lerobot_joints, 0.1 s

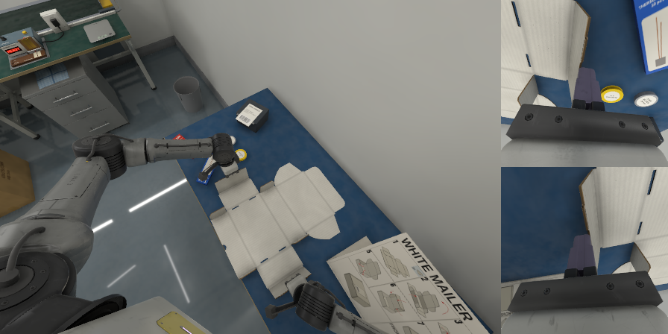R joints 33 44 -95 131 27 -82 123, 212 -136 83, 4 7 -100, 52 85 8, 0. L joints 44 47 -75 96 62 -73 16, 456 263 83, -4 -7 -100, 52 85 -8, 0. Torso joints 492. Base. Camera 214 30 820, 37 21 -90, 48 -88 0
{"right_j1.pos": 33.4, "right_j2.pos": 44.0, "right_j3.pos": -94.9, "right_j4.pos": 131.3, "right_j5.pos": 27.5, "right_j6.pos": -81.8, "right_j7.pos": 123.3, "right_grip.pos": 0, "left_j1.pos": 44.5, "left_j2.pos": 47.2, "left_j3.pos": -74.5, "left_j4.pos": 95.7, "left_j5.pos": 62.3, "left_j6.pos": -73.3, "left_j7.pos": 16.2, "left_grip.pos": 0, "t1.pos": 492.2, "forward.pos": 0.0, "left.pos": 0.0, "turn_left.pos": 0.0}

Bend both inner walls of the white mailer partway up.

{"right_j1.pos": 33.5, "right_j2.pos": 41.0, "right_j3.pos": -93.2, "right_j4.pos": 129.5, "right_j5.pos": 26.7, "right_j6.pos": -80.0, "right_j7.pos": 123.1, "right_grip.pos": 0, "left_j1.pos": 43.0, "left_j2.pos": 46.1, "left_j3.pos": -73.8, "left_j4.pos": 97.9, "left_j5.pos": 64.8, "left_j6.pos": -72.9, "left_j7.pos": 17.7, "left_grip.pos": 0, "t1.pos": 491.5, "forward.pos": 0.1, "left.pos": -0.1, "turn_left.pos": 0.0}
